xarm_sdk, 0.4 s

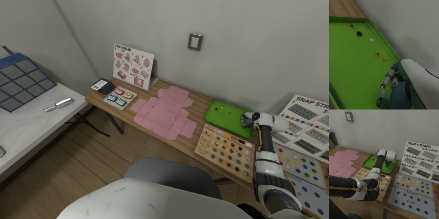R 539 -432 833, 1 0 -100, 99 11 1, 3, tips 18 33 106, 18 58 108, 7 44 64, -10 41 57, -22 41 52. Base. Camera 70 10 1498, 58 13 -80, 20 -98 -1
arm.set_servo_cartesian([538.9, -432.2, 833.1, 179.7, 0.0, 96.3])
arm.set_gripper_position(25)
arm.move_thumb(17.5, 33.5, 106.2)
arm.move_index(18.3, 58.3, 107.8)
arm.move_middle(6.8, 44.3, 64.0)
arm.move_ring(-9.8, 41.1, 57.3)
arm.move_little(-21.7, 40.7, 51.9)
base.move(0.0, 0.0, 0.0)

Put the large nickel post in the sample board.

arm.set_servo_cartesian([457.4, -367.6, 839.6, 179.8, -0.3, 97.9])
arm.set_gripper_position(0)
arm.move_thumb(17.5, 36.5, 105.3)
arm.move_index(19.2, 54.3, 106.1)
arm.move_middle(6.8, 44.6, 65.5)
arm.move_ring(-9.8, 42.1, 59.3)
arm.move_little(-20.7, 40.7, 53.9)
base.move(0.0, -0.1, 0.0)
